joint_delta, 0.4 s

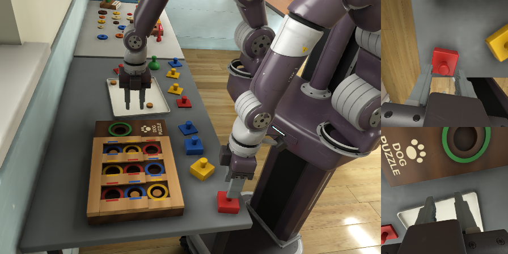R joints 19 24 27 102 2 26 -92, 403 -306 73, 1 1 -100, 95 -33 0, 34. L joints -16 11 34 121 0 15 -14, 318 115 78, 0 0 -100, -50 -87 0, 40. Torso joints 638. Base. Camera 701 445 603, -46 -65 -60, -86 50 12

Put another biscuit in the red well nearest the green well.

R658534507474484488356500 L500500500500498500503500 B500500500
